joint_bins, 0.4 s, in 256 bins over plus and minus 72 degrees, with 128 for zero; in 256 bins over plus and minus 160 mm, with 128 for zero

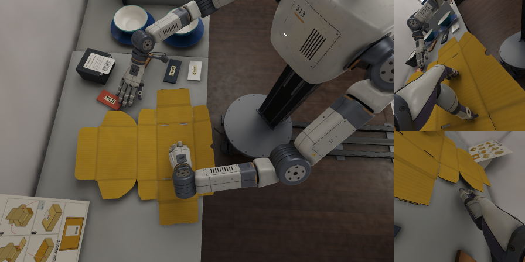R joints 16 40 -15 83 61 -50 -40, 585 -349 770, 18 -5 -98, 79 61 11, 29, tips 55 104 74, 27 143 97, 5 153 102, -18 145 98, -40 121 87. L joints 53 10 -49 48 82 -85 -92, 582 45 795, 1 -4 -100, 41 91 -3, 96, tips 17 13 122, 21 -105 124, 4 -107 125, -13 -107 122, -28 -104 102. Torso joints 710. Base. Camera 662 229 1728, -19 -26 -95, -83 55 1

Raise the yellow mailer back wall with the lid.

150 109 116 108 115 129 129 78 128 128 128 128 128 128 128 128 128 128 128 128 128 128 128 118 137 131 151 125 139 128 237 127 129 127 128 128 128 128 128 128 128 128 128 128 128 128 128 128 128 128
